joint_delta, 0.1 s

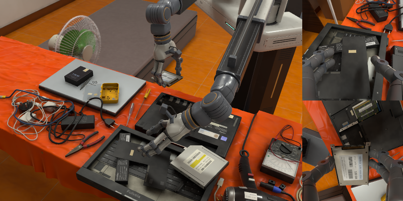R joints -42 88 239 13 -90 20, 496 308 854, -17 14 -98, 91 39 -11, 67, tips 0 -45 145, 12 39 147, -12 39 147. L joints 46 77 234 51 -68 -6, 660 554 809, 69 -32 -65, -50 -86 -10, 73, tips 0 46 145, 12 -45 147, -12 -45 147. Torso joints 602. Camera 879 1201 1497, -26 -75 -61, -95 31 2

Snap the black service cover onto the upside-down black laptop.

R486489502507512419485t500530495i500477495m500477495 L500500500500500500501t500499500i500501500m500500500
